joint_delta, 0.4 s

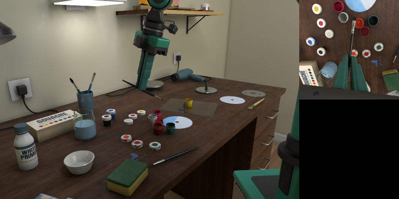R joints -95 37 -76 102 -62 35 -43, 610 421 181, 4 23 -97, -86 -48 -15, 7. Camera -122 421 377, 95 -3 -32, -4 -100 -2

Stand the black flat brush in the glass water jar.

R587472612444475402649493
